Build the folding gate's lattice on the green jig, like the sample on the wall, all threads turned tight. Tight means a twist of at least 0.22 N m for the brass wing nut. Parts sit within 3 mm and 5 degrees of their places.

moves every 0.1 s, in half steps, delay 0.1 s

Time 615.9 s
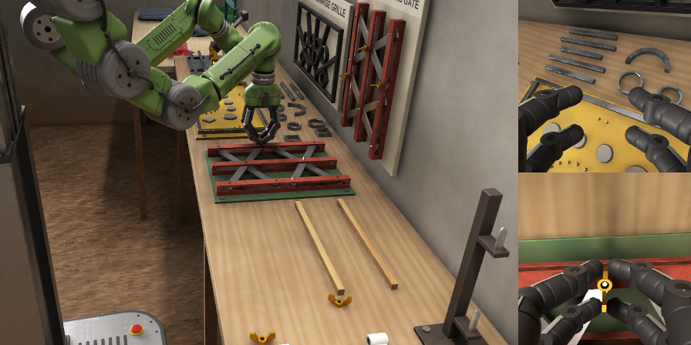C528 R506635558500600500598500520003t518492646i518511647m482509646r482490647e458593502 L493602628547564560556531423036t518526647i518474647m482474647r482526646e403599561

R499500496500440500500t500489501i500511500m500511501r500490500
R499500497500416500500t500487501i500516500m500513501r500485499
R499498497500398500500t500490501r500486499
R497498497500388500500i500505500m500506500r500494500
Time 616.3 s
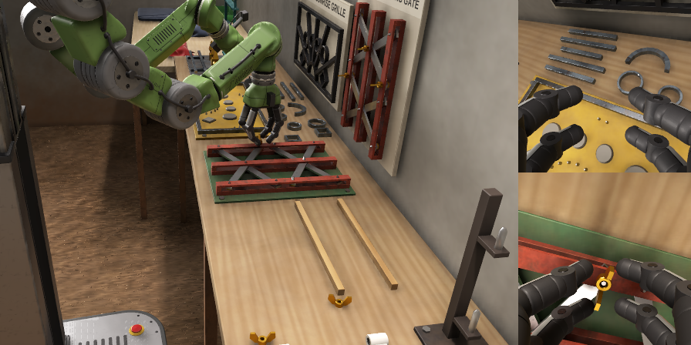C528 R506635558500600500583500555023t518481647i518520646m482518646r482480647e458593502 L493602628547564560556531423036t518526647i518474647m482474647r482526646e403599561

R497500497500386500500i500499500r500500501
R499498497500386500500
R499500497500386500500r500502500
R499498497500386500500
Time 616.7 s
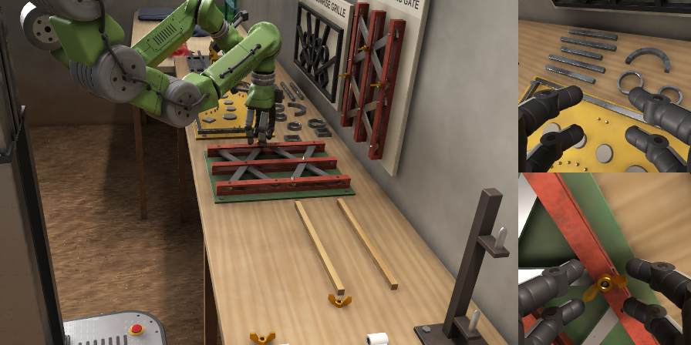C528 R506635558500600500519500598033t518476647i518525646m482524647r482475647e457592501 L493602628547564560556531423036t518526647i518474647m482474647r482526646e403599561

R499498497500386500500
R499498497500386500500
R499498497500386500500
R499498497500386500500
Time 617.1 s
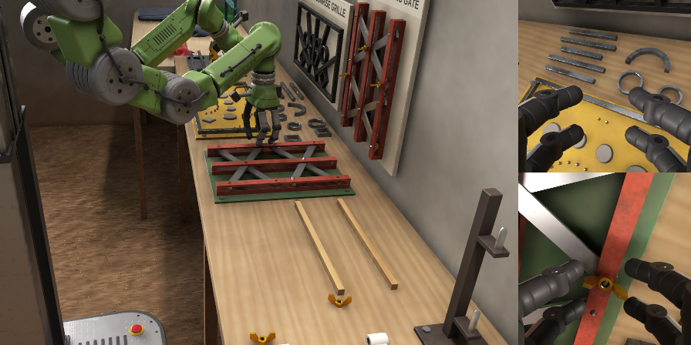C528 R506635558500600500434500575032t518476647i518524646m482524647r482476647e457589501 L493602628547564560556531423036t518526647i518474647m482474647r482526646e403599561

R498498499500386500500
R498498499500386500500
R499500497500386500500
R499498497500386500500
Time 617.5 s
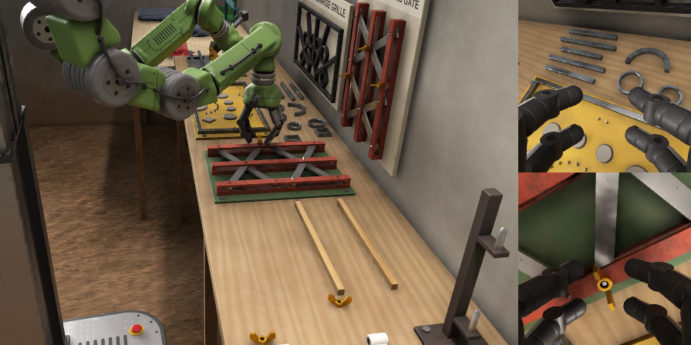C528 R506635558500600500401500515032t518476647i518524646m482524647r482476647e457587501 L493602628547564560556531423036t518526647i518474647m482474647r482526646e403599561

R499498497500386500500
R499498497500386500500
R499500497502386501500
R499498497502386501500
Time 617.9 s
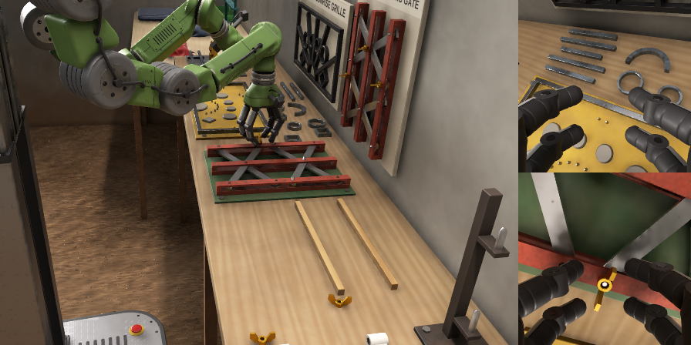C528 R506635558500600500427500431032t518476647i518524646m482524647r482476647e457584500 L493602628547564560556531423036t518526647i518474647m482474647r482526646e403599561

R499498497500386500500
R499498497500386500500
R499498497500386500500
R499498497502386501500
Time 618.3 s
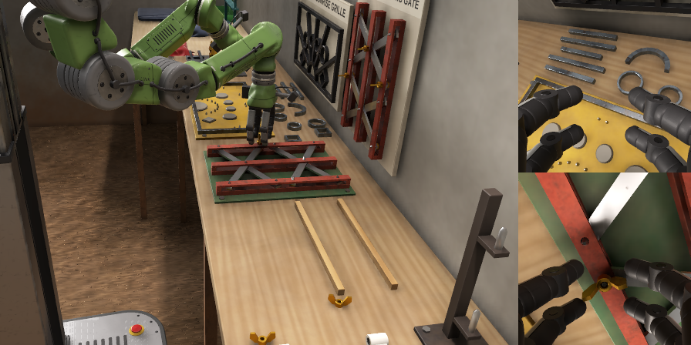C528 R506635558500600500499500400032t518476647i518524646m482524647r482476647e456581500 L493602628547564560556531423036t518526647i518474647m482474647r482526646e403599561

R497498497502390501500
R497500497500404500500
R499500497501424498500
R500498500501456498500
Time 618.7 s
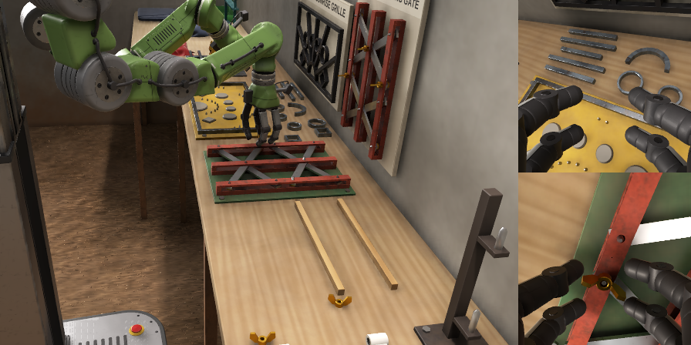C528 R506635558500600500561500420032t518476647i518524646m482524647r482476647e456579500 L493602628547564560556531423036t518526647i518474647m482474647r482526646e403599561

R499498497
hold
hold
R499498497502468501500t500504500i500498500m500497500r500503500
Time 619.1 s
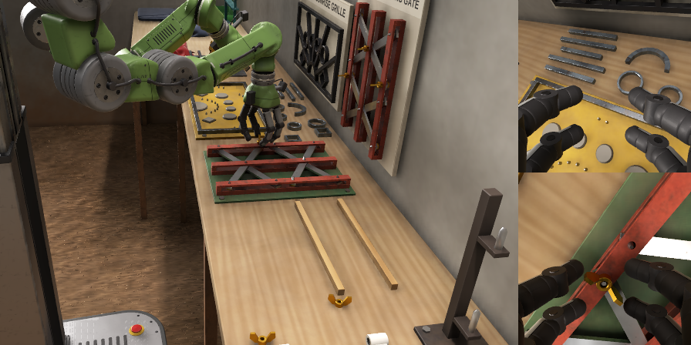C528 R506635558500600500575499434032t518476647i518524646m482524647r482476647e456579500 L493602628547564560556531423036t518526647i518474647m482474647r482526646e403599561

R499498497499438502500t500506500i500496500m500495500r500505500
R499498497500424500500t500506500i500496500
R498498499500430500500t500503500i500496500m500495500r500505500
R499500497500446500500t500499499i500496500m500495500r500505500
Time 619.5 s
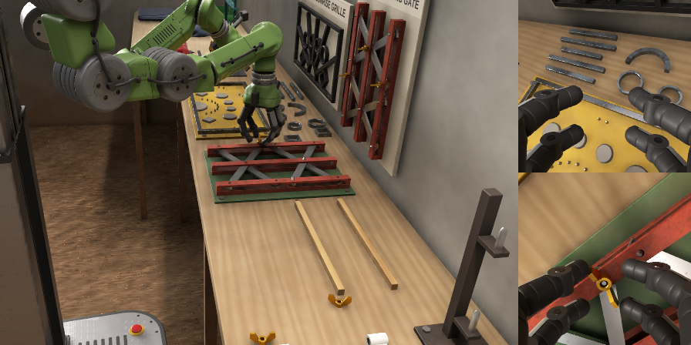C528 R506635558500600500593500463024t518481647i518521646m482520647r482480647e456577500 L493602628547564560556531423036t518526647i518474647m482474647r482526646e403599561

R499498497500464500500t500498500i500496500m500495500r500505500
R499498497500482500500i500496500m500495500r500505500
Ri500496500m500495500r500505500
Ri500496500m500495500r500505500
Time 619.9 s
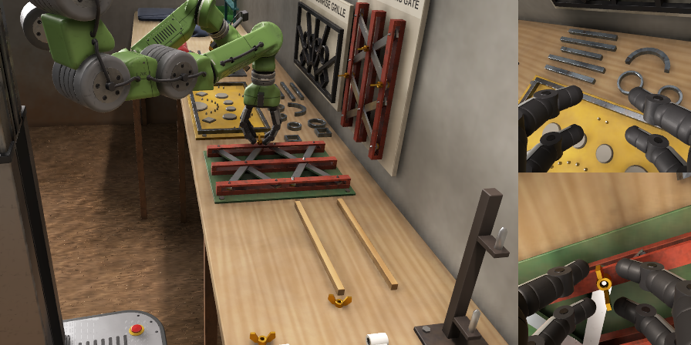C528 R506635558500600500600500491020t518480647i518516646m482514647r482486647e456576500 L493602628547564560556531423036t518526647i518474647m482474647r482526646e403599561

R497498497502504501500i500496500m500495500r500505500
R497498497502516501500i500496500m500500499r500505500
R497500497500532500500i500496500m500500499r500505500
R499500497500554500500i500496500r500505500
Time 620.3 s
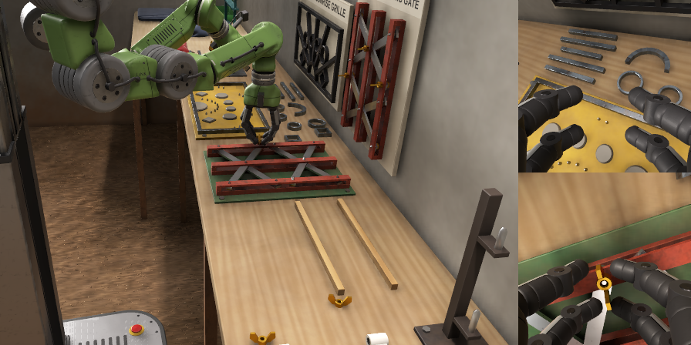C528 R506635558500600500599500487016t518480647i518512646m482512647r482491647e456576499 L493602628547564560556531423036t518526647i518474647m482474647r482526646e403599561

R498498499500572500500i500495500
R499498497500590500500i500495500m500499500
R497498497500600500500t500502499i500500499m500498499
R497498497500608500500t500508497i500492496m500488495r500510495
